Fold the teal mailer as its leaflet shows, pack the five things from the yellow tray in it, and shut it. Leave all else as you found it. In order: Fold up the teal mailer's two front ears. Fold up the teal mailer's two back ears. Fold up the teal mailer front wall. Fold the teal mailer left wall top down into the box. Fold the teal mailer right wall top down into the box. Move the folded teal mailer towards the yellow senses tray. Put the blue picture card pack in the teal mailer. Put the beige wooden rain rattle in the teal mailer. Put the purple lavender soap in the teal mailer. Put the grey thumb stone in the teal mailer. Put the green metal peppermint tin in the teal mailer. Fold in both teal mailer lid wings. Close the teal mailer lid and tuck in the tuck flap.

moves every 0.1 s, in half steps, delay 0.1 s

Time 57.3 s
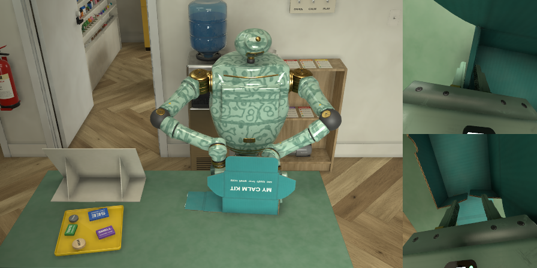C529 R514787630514599498492499400051e445714664 L573801620510589456402517511018e627711644

L503518499
L503520499500498493497
L503526499
L503530499501498491511
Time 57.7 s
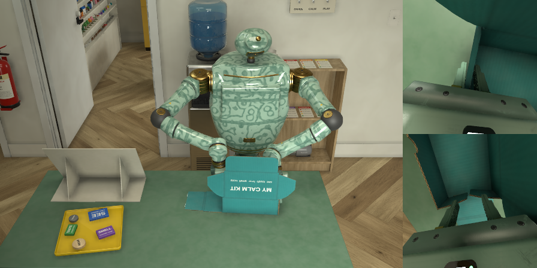C529 R515787630514599498492499400051e446714664 L573801620508589456402515512018e629712645

L503532499
L504532498
L502530497
hold
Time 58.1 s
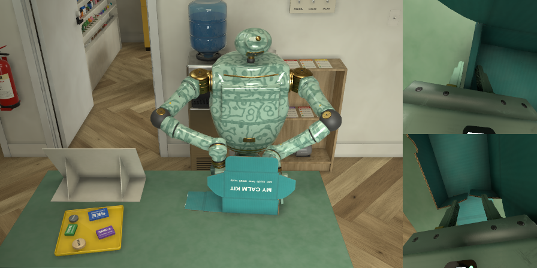C529 R514787630514599498492499400051e446714664 L574803620510590458402517512028e628713645

L500528496
hold
L500524496
L500510493
L501496491492498497500
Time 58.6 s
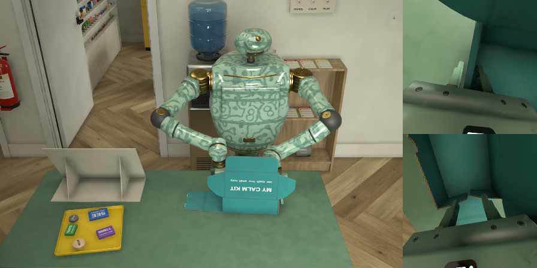C529 R514787630514599498492499400051e446714664 L574803620511591459402517513028e628713645

L499494490
L501498491494500499481
L500504496
L501508498498500499500
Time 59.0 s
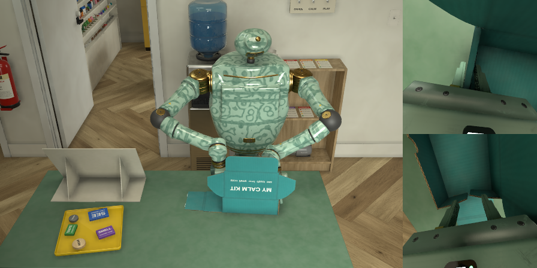C529 R514787630514599498492499400051e445714664 L573801619510590457402517512018e627712645

hold
L504510498
hold
hold
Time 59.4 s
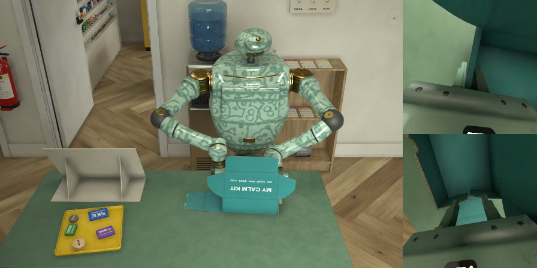C529 R514787630514599498492499400051e446714664 L573802619507590457402513513015e630713645

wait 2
L504512498
L504514498497498486509
L504520498
L504526498497498489510
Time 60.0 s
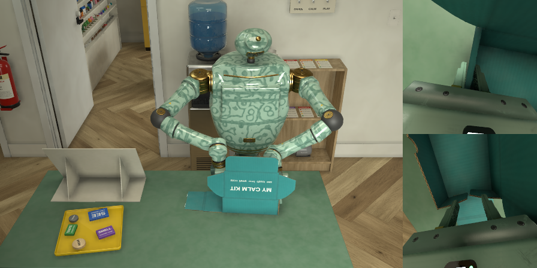C529 R514787630514599498492499400051e446714664 L573802619509590457402516513018e629713645

L503534499
L501536498
hold
L502534497
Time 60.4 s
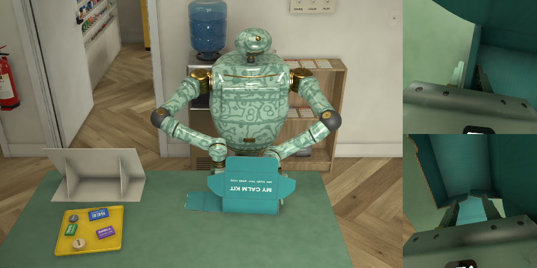C529 R514787630514599498492499400051e446714664 L573803619510590458402517513027e628713645

R499502497500500500500 L500500496500500500500
L499500494
L500502493
hold
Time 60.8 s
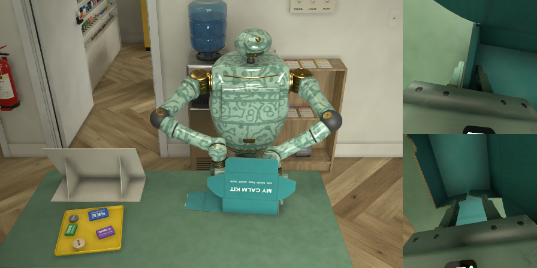C529 R514787629514599497492498400051e445714664 L573803619510591460403517514027e628713645

hold
R500504500
L502504501496498500483
L504502498492498497500
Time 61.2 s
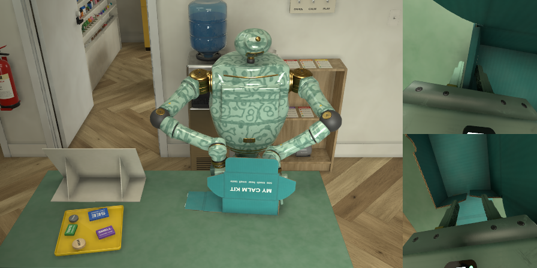C529 R514786629514599497492499400050e445714664 L573802619511590458402517513019e628713645

L504504498490500496500
hold
L506506494491498492497
L507510497492498490500
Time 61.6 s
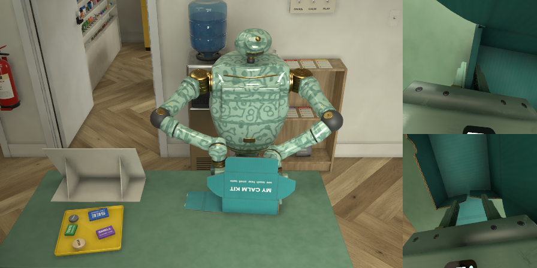C529 R514787629514599497492498400050e445714664 L573802619508590458402515513017e629713645

L507514497
L507518497492498490508
L507524497494498491500
L506528499
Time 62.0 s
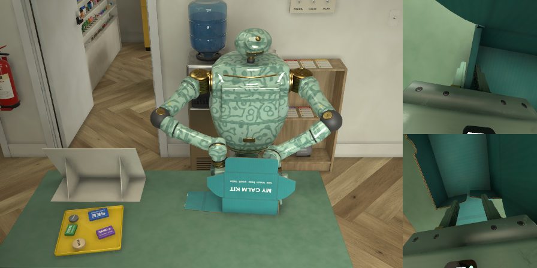C529 R514787629514599497492498400050e446714664 L573802619509589456402516513019e629714645

L506530499
L506532499
L506534499
hold
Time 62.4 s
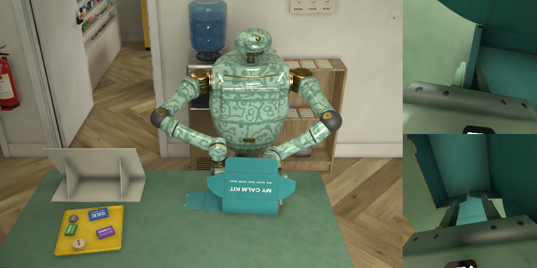C529 R514787629514599497492498400050e446714664 L573803619509589456402516513019e629714645

hold
hold
hold
hold
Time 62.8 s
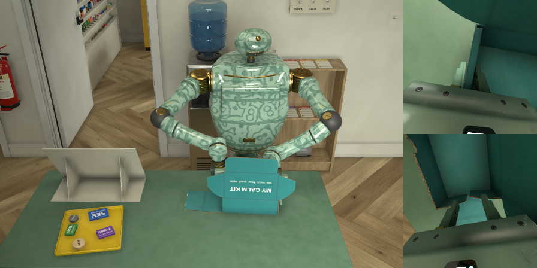C529 R514787629514599497492498400050e446714664 L573803619509589456402516513019e628714645

hold
L506532499495498492510
L506532499495498492509
hold
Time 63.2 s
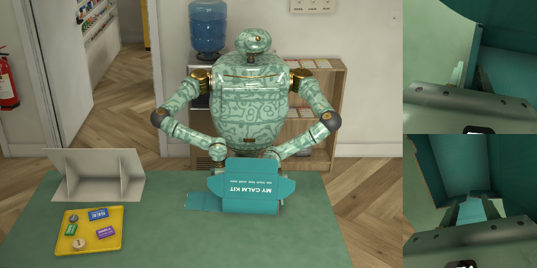C529 R514787629514599497492498400050e446714664 L573803619511589457402518513028e628714645

hold
hold
hold
L499510497494498510500
L495496497496498521489
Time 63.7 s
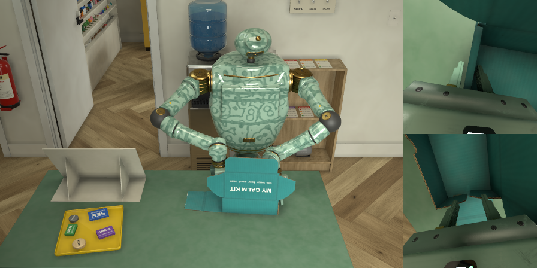C529 R514787629514599497492498400050e445714664 L573803619511590457402518513028e629714645

L497494498494498520500
R499498502502502501506 L497498498495500516490
R493468507500506500500 L496500500497502512500
R485440512500514500500 L502500501496500510500
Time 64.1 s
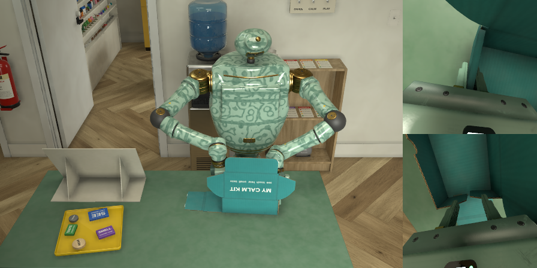C529 R514786629514599498491499400050e445714664 L572802619499590457401505512010e634714647

R470448514503534499500 L515498510497492505500e516498505
R455474515506556499500 L528498520499484502500
R445494515507566500500 L521500516
R444498514506568501494 L507500507
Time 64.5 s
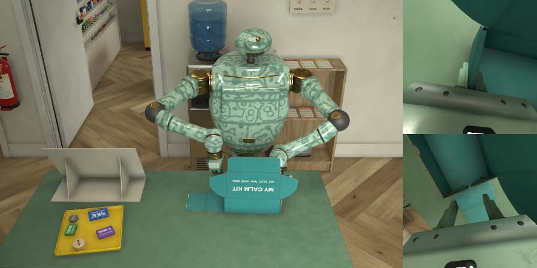C529 R508777632514599496469501405056e439708668 L575802621497590457400500507009e638714648

R444500510506568501500 L502504501
R444504507507568500500 L502510501
R445510501507568500500
R444516495507570500500 L502510501
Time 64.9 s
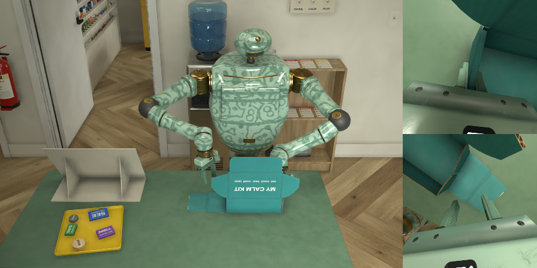C529 R497777634512599494428505431050e432705675 L576802621498590457400500505009e639715649

R443520490506568501500
R442528487506568501495
R445544487506566501500
R449562487506562501500
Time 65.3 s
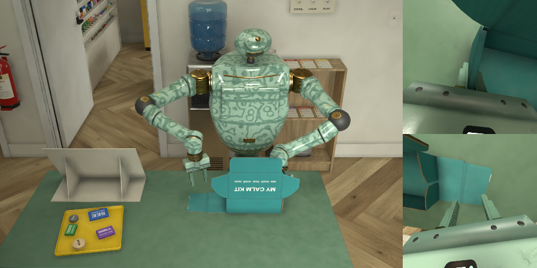C529 R485781632509599494404507474045e427706680 L576802621498590457400500505009e639715649

R467584489504542500500e509530496
R487592494502518501500e517536487
R498572499500504500500
R502542501
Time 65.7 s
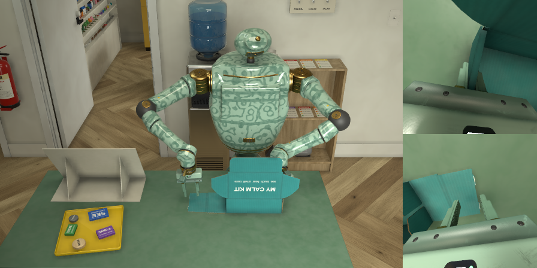C529 R478797630507600496400507506045e429712679 L576802621498590457400500505009e638714649

R502522501
R502518501
R503512499
hold
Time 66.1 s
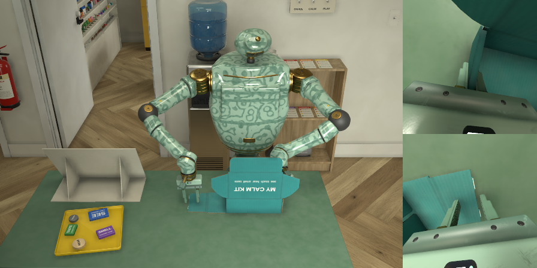C529 R478804630507600495400508506045e430715679 L576802621498590457400500505009e638715649

hold
R500500500
R503500499
R513496501
R522494502
